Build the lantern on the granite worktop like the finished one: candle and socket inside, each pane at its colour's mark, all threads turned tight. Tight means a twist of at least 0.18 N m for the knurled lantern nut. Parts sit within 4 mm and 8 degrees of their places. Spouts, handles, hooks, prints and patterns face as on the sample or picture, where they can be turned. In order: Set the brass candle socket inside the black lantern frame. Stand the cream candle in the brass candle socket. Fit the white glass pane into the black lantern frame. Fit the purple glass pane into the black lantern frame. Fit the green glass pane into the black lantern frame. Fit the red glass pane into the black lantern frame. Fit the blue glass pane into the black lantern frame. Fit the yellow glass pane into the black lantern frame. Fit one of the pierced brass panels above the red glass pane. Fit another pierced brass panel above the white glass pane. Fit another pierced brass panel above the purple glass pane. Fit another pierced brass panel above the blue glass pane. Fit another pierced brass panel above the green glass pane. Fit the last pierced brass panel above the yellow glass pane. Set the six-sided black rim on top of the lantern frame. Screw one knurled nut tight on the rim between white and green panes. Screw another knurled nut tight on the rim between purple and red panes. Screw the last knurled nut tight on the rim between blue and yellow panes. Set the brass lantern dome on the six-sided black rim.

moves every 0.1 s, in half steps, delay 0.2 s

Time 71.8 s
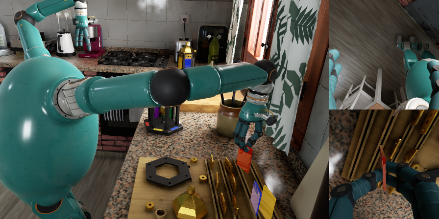C524 R565608434494600496413493452000t500492645i512507646m488507646e505552398 L401566593500600499557500418126t500575645i512426647m488426647e332537593

R424460592500422502500
R426460591500416502500
R426460591500412502500e509476533
R426462591500410502500e512472541
R426462591500410502500e514476545
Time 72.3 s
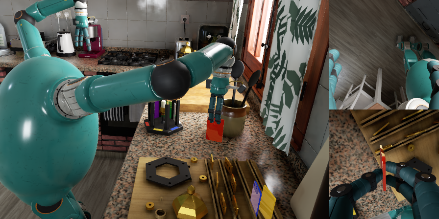C524 R545597459498600492469492405000t500492645i512507646m488507646e506548401 L401566593500600500557500418126t500575645i512426647m488426647e332537593

R428460589502410502500e515478549
R428464587500410502500e514474557
R428464589500410502500e510470563
R426460591502410500500e511474569
R424464592500412500500e511480575
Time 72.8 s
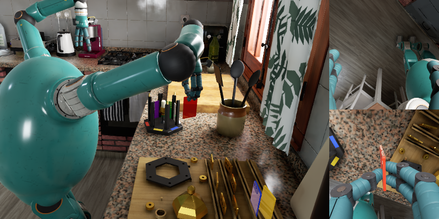C524 R525587484504600492552491415000t500492645i512507646m488507646e509541414 L401566593500600499557500418126t500575645i512426647m488426647e332537593

R426468591500416502500e504476582
R424476592500420502500e500476586
R423484594502426500500e497484591
R423492594502434500500e493488593
R426506591500442502500e491496593
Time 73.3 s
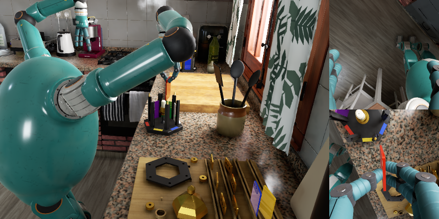C524 R505578510508600498597491479000t500492645i512507646m488507646e511534436 L401566593500600500557500418126t500575645i512426647m488426647e332537594

R434522583500450502500e490504587
R457538556502470500500
R480546526502488500500
R495530507502496500500
hold
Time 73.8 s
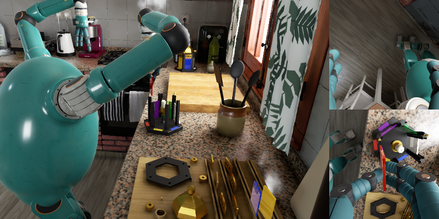C524 R489584530509600501597491522000t500492645i512507646m488507646e509534459 L401566593500600499557500418126t500575645i512426647m488426647e333538594

hold
hold
R500508500498498500500
R500516500498496498500
R500522500
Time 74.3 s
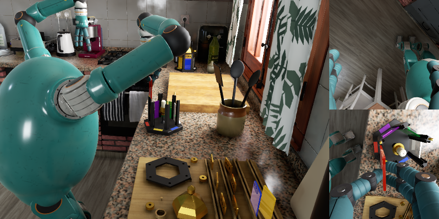C524 R488586531508600502597491523000t500492645i512507646m488507646e510535460 L401566593500600499557500418126t500575645i512426647m488426647e333538594

R500526500
R500544500
R500564500
R500578500e513528505
R500582500
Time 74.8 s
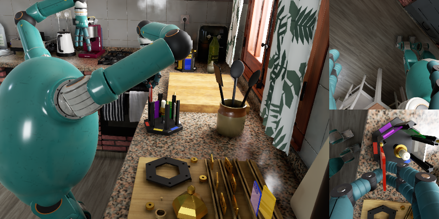C524 R488596531509600501596491525000t500492645i512507646m488507646e512539461 L401566593500600499557500418126t500575645i512426647m488426647e333538594

R500580500
R500576500
R500558500
R500536500
R500516500
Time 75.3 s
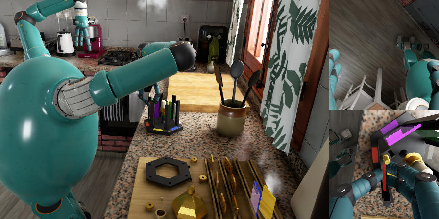C524 R488617531509600501596491525000t500492645i512507646m488507646e515548463 L401566593500600499557500418126t500575645i512426647m488426647e332537594

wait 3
Rt500510495i500493497m500492496
R500500498t500500501i500499500m500499500
Rt500498500i500501500m500501500
R500496500t500497500i500503500m500503500
R500478500t500497499i500504499m500504499
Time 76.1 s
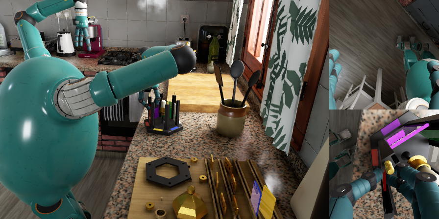C524 R488620531509600501596491525000t500491645i512508647m488508647e516550464 L401566593500600499557500418126t500575645i512426647m488426647e332537594

R502454498t500492500i500508500m500509500
R509424487500508500500e490458477
R517404472498520502500e488448459
R533414445498536502500i500503500
R548440419500550502500t500499500
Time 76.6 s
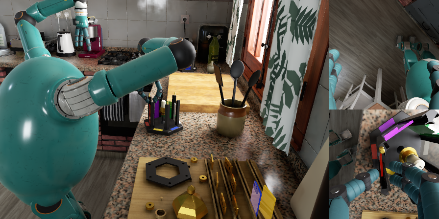C524 R490607529509600501597491520016t500483645i512516646m488516647e515545461 L401566593500600499557500418126t500575645i512426647m488426647e332538594

R559474404500560502500
R562498398498566502500
R562512396498574502500e494506392
R562514396500578502500
R562514396500582502500
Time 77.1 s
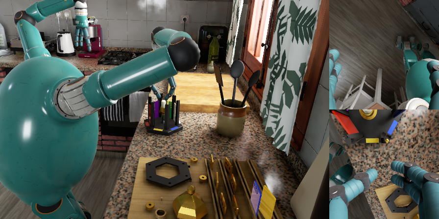C524 R504597505506600497594493468020t500481645i512518646m488518647e515541436 L401566593500600499557500418126t500575645i512426647m488426647e332537594

R564516395500586502500
R562516398500588500500
R561514400502588500500
R561514400502588500500
R561514400502588500500
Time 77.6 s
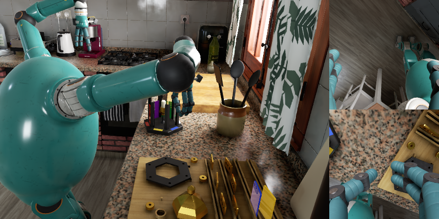C524 R521601476501600496542496409020t500481645i512518646m488518647e508546407 L401566593500600499557500418126t500575645i512426647m488426647e332538594

R559514400502588500500
R561514400502588500500
R562514398500586498500
R562514398500586498500
R562514396500584498500
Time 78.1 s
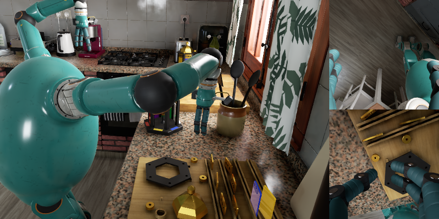C524 R537605448498600499459499409020t500481645i512518646m488518647e497552388 L401566593500600499557500418126t500575645i512426647m488426647e332537594

R562514396500580496500
R562514396500574496500
R562514396500570496500
R562514396500562496500
R561514398500554498500
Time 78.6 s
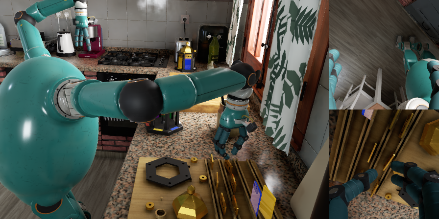C524 R554609419500600501407500462020t500481645i512518646m488518647e490554381 L401566593500600499557500418126t500575645i512426647m488426647e332537594

R550512415498542498500
R538510438498528498500
R519504470500512498500
R505502491
hold
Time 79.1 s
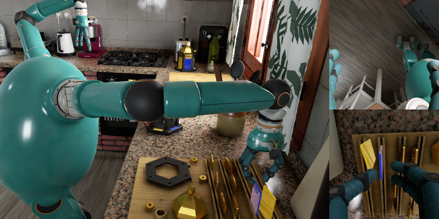C524 R567613396501600501400501502020t500481645i512518646m488518647e493555383 L401566593500600499557500418126t500575645i512426647m488426647e332537594

hold
R500520502498500500500t500504500i500496500m500495500
R500540500
R500544500t500504500i500496500m500495500
R500536500500500498500t500501500i500499500m500498500
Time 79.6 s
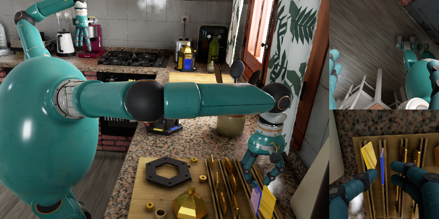C524 R567616396502600500400502502016t500483645i512517646m488516647e493555383 L401566593500600499557500418126t500575645i512426647m488426647e332537594

R498520500t500508497i500494498m500493497
R498506500t500502499i500498499m500497499
Rt500509496i500493497m500492497
Rt500498502i500501501m500502501
Rt500502500i500498500m500498500
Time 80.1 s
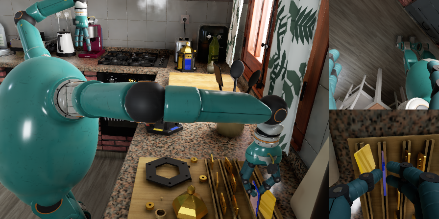C524 R567622396502600500400502502004t500489644i512511645m488509645e493556383 L401566593500600499557500418126t500575645i512426647m488426647e332537594

Rt500508496i500494498m500493497
Rt500518491i500486494m500486494
Rm500486494
hold
hold
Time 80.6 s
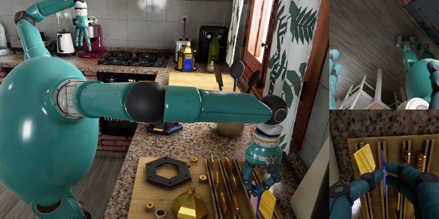C524 R567622396502600500400502502000t500492643i512508644m488508645e493556383 L401566593500600499557500418126t500575645i512426647m488426647e332537594

R502480500
R499460506500502500500
R485448534500504500500
R472448563500508502500
R462454586500512502500
R455464599500514502500
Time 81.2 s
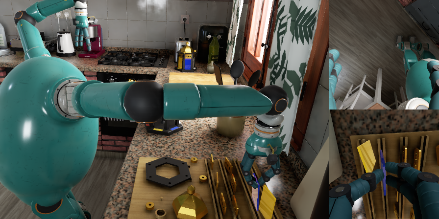C524 R566615399502600500400502504000t500492643i512508644m488507645e492555382 L401566593500600499557500418126t500575645i512426647m488426647e332537594

R452470605500518502500
R452470605502520502500
R452470605502520504500
R452470605502520504500
R454470605500522504500
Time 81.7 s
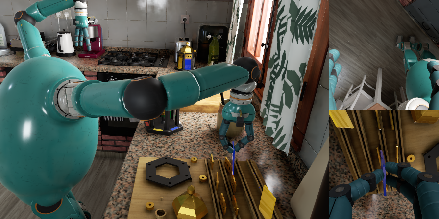C524 R554604426501600499402501518000t500492643i512508644m488507645e492553383 L401566593500600499557500418126t500575645i512426647m488426647e332537593

R452470605500524504500
R452470605502524502500e535486547
R452470605502524502500e533480551
R452468605502524504500
R452470603502524504500
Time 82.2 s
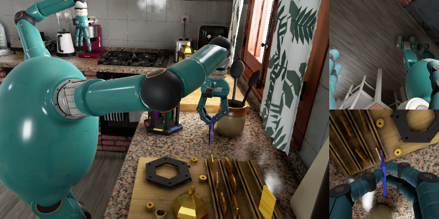C524 R541596455499600500407499538000t500492643i512508644m488507645e501552393 L401566593500600499557500418126t500575645i512426647m488426647e332537593

R454470605502524502500t500514493m500486493
R454470605502522502500
R454470605502522504500e524474582
R452470605502522504500e516468587
R452470603502518502500
